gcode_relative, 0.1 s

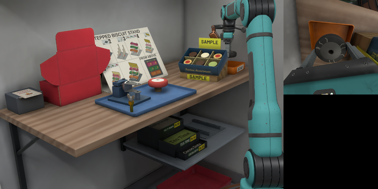R 752 -353 101, 0 0 -100, -73 68 0, 93. Camera -773 844 474, 88 -38 -30, -41 -91 -4

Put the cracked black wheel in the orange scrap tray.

G91 G1 X-0.5 Y-0.7 Z-13.6 A0.0 B0.0 C0.0 S82.8
